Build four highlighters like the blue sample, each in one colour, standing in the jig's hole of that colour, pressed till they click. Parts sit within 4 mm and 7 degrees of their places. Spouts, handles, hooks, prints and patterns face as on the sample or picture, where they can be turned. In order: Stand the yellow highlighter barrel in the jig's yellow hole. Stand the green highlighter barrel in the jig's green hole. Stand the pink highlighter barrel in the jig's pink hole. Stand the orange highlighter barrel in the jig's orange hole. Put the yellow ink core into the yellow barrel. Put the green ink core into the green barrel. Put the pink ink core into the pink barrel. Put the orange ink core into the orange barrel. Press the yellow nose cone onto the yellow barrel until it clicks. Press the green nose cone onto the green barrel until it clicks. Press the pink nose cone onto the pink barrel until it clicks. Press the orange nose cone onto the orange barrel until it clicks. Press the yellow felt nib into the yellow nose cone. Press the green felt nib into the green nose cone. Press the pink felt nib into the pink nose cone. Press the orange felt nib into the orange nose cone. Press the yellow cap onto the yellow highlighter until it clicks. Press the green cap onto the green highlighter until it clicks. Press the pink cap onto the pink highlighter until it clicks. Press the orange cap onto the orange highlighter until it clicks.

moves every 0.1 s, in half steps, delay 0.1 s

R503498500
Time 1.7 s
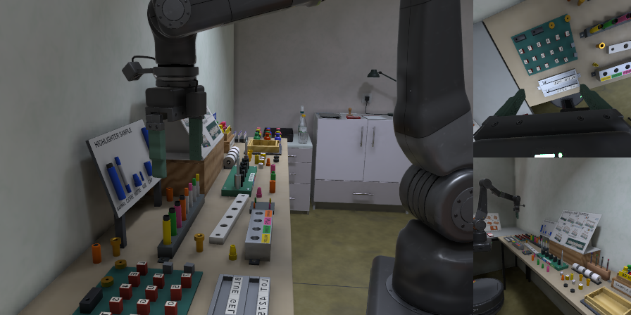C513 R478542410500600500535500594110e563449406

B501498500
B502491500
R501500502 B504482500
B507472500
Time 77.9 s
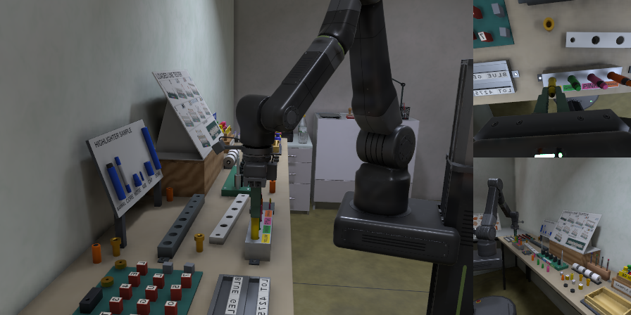C513 R512585464500600500512500599014e567456489

R502532503
R502520503
R502506503
R502494503
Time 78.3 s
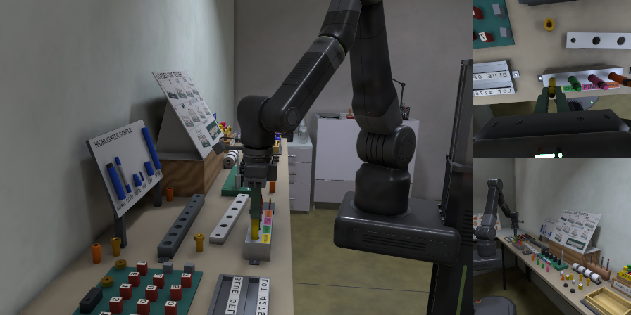C513 R512585464499600500512500599014e567456489

R502484503
R501484502
hold
R502496503
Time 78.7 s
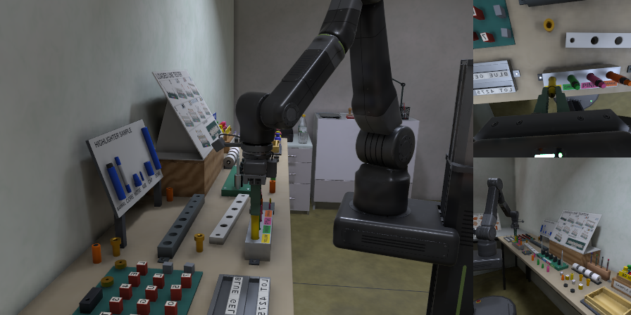C513 R512583464500600500512500599014e569455490

hold
hold
hold
R501506502
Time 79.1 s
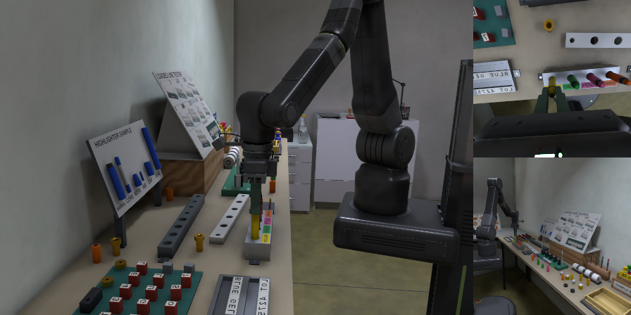C513 R512583464500600500512500599014e569455490

R501512502502500499518
R501510502
hold
hold
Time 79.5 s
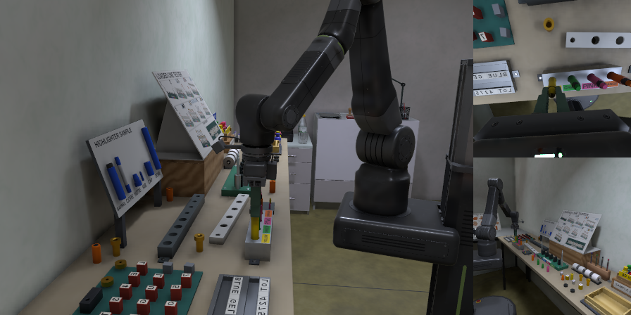C513 R512584464500600500512500599014e568456489

hold
hold
hold
hold
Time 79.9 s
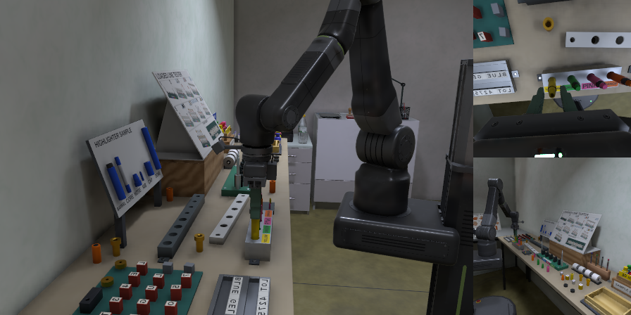C513 R512585465500600500512500599032e568456489

R501480502
R502460503
R504442515
R505436529
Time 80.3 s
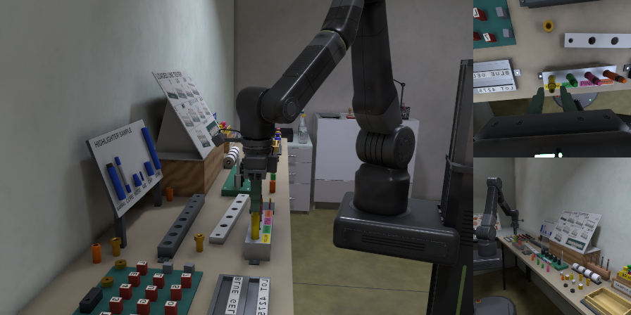C513 R512579465500600500512500599032e570454491

R510460561
R515494590
R516510605
R517514606
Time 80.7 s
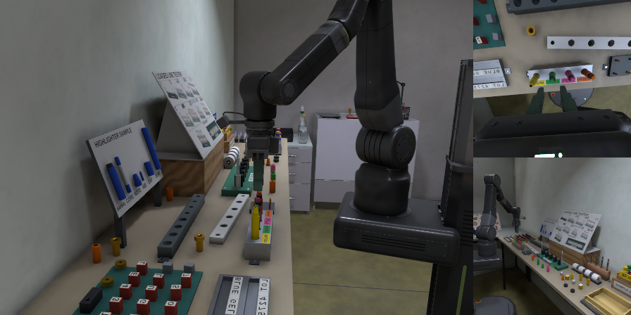C513 R515573480500600500512500599032e577450501

R518514608
R517514609
R517514609
R517516609
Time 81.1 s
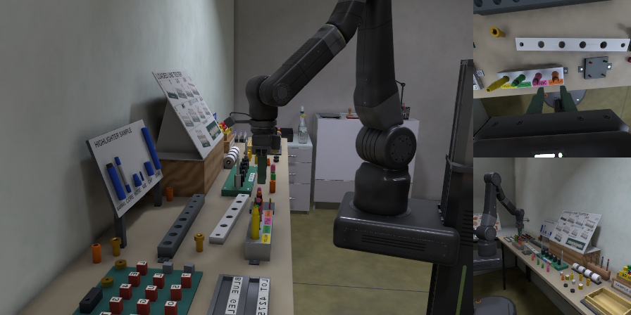C513 R518576504500600500512500599032e580449509

R517516609
R517514609
R518514608
R517516609
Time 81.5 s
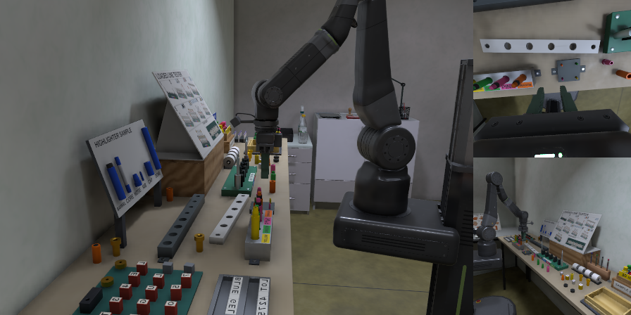C513 R522579527500600499512501599032e579448515

R517516609
R517514609
R517514609
R514516609
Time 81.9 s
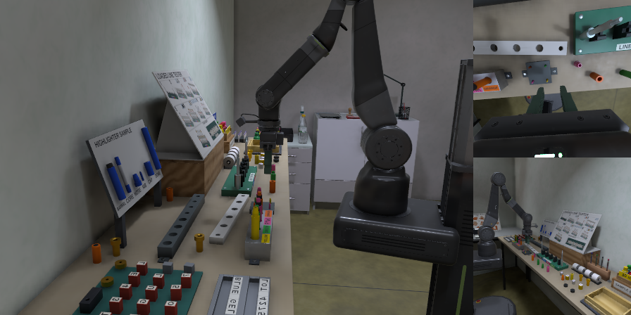C513 R526582551500600499512501599032e575450523

R514516609
R515514610
R517514609
R517516609
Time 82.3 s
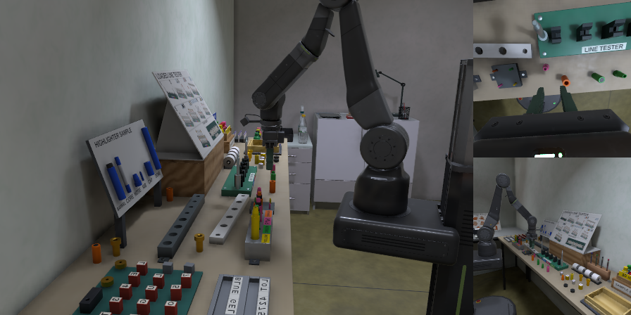C513 R529586575500600499512501599032e569452534

R517516609
R517516609
R515514607
R515514607
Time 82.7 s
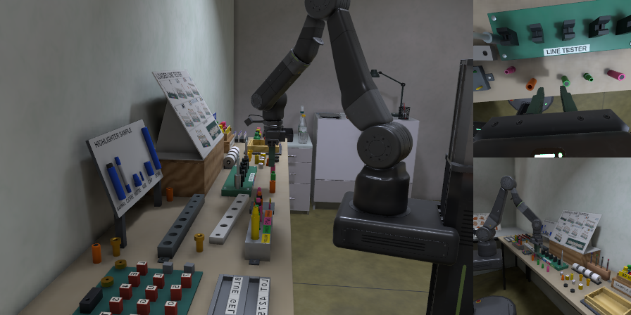C513 R533589599500600500512500599032e565457549

R516516602
R515518590
R508522559
R504524528
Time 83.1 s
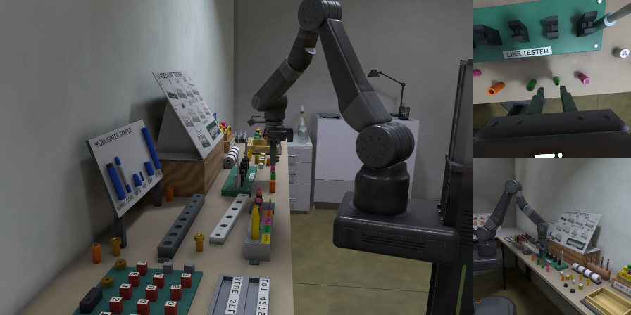C513 R536593620500600500512500599032e562464563

R503514508
hold
R500498497
hold
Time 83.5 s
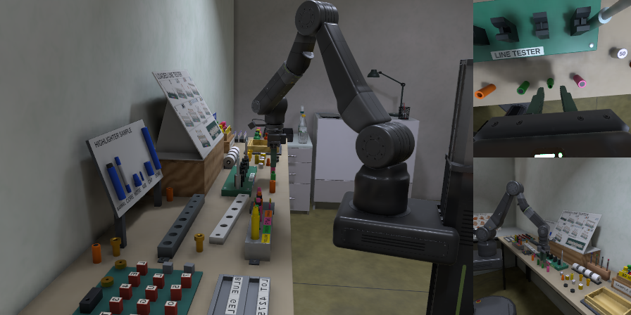C513 R536596622500600500512500599032e561467567

hold
hold
R500498497
R501498494
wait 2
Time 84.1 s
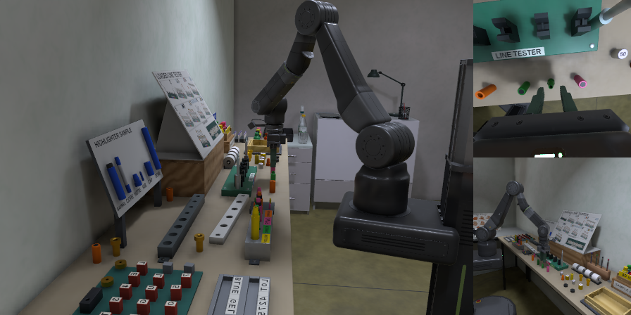C513 R536596622500600500512500599032e561467567

hold
R502510496
R503522495
R503532495
R502536496
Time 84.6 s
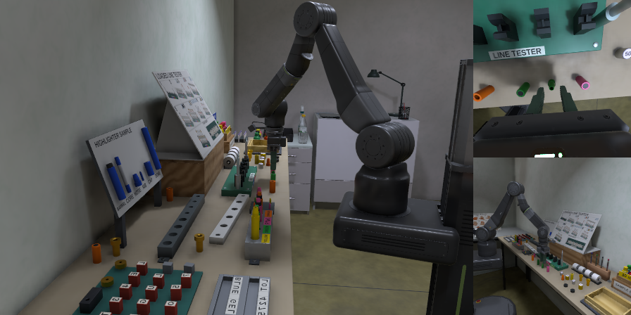C513 R536601621500600500512500599032e559469569

R500532497
R500522497
R503510498
R502502499
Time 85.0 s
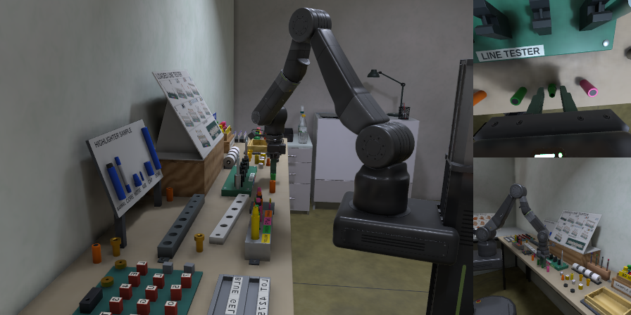C513 R536606621500600500512500599032e557472571

hold
R500498497500500500469
hold
hold
hold
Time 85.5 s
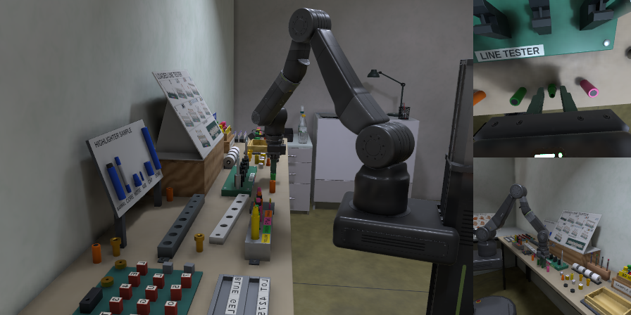C513 R536606621500600500512500599030e557472572

hold
hold
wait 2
R502478499
R500456497
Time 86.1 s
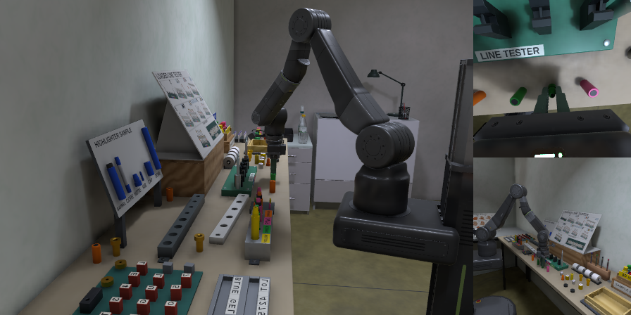C513 R536606621500600500512500599014e557472572

R501428492
R498412481
R493418449
R487438419
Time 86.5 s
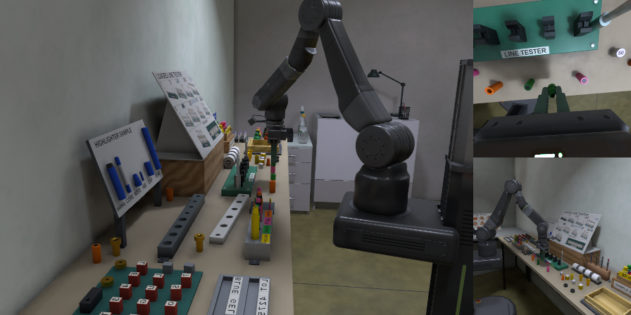C513 R536590618500600500512500599014e563464564

R485462400
R485480393
R484488388
R484490388
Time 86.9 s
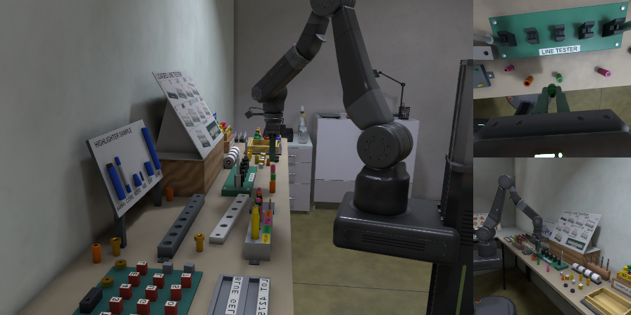C513 R532582596500600501512499599014e568456547

R484488388
R482488390
R482488390
R483488391
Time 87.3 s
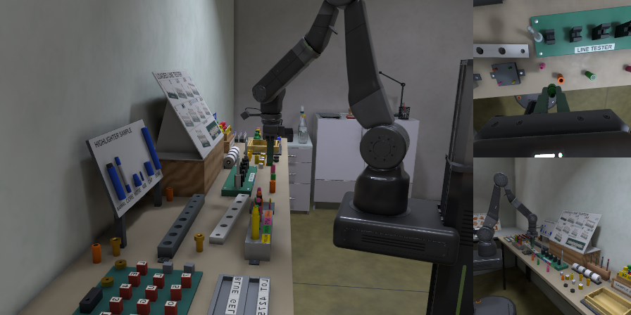C513 R529580572500600501512499599014e573451533

R483490391
R482490390
R484488388
R482488390
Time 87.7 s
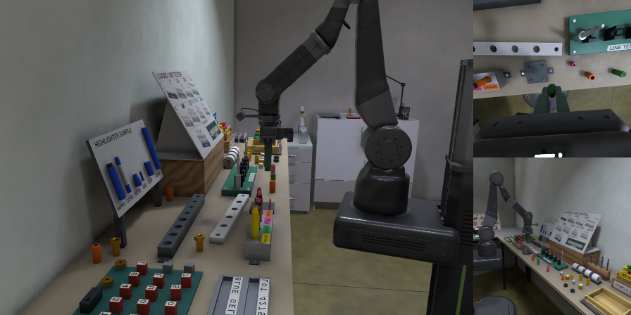C513 R525578548500600501512499599014e578449523

R482490390
R482490390
R482488390
R482488390
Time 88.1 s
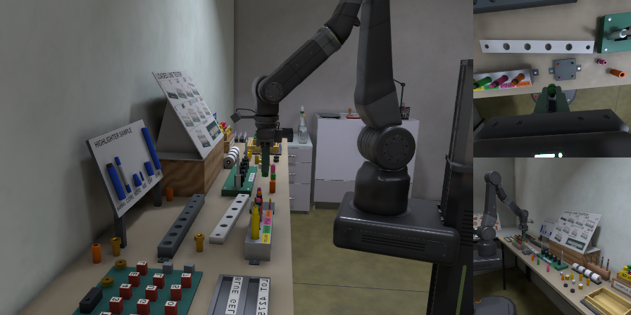C513 R521575523500600501512499599014e582448516

R479488389
R479488389
R482490390
R481490391
